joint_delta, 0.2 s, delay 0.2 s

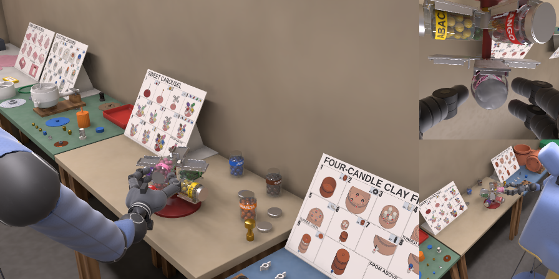R joints 67 84 -122 119 42 20 -27, 618 -358 172, 70 71 1, -71 70 0, 51, tips 0 -37 176, 15 37 178, -15 36 178. Torso joints 750. Base. Camera -6 -1582 899, 50 76 -41, 82 -57 -5

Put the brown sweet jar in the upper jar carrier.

R493506498529499463479501t500499500i500500500m500501500 B500500500
